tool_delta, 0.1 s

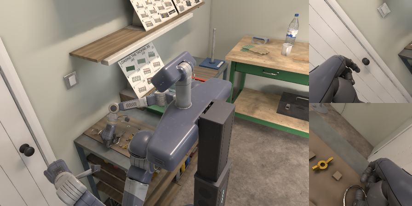R -342 1033 1055, 0 100 0, -44 0 -90, 8, tips 18 30 106, 18 64 107, 6 44 74, -10 40 66, -21 39 60. L -412 727 592, -31 88 37, 57 48 -67, 51, tips 15 -2 124, 14 -92 125, 6 -44 74, -10 -40 66, -21 -39 59. Base. Camera 1038, -4 57 82, 100 7 0

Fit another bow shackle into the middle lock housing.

R500500500500500500494t500505500i500496501m500500500r500500500l500500500 L500500500t500500500i500500500m500500500r500500499l500499500 B500500500
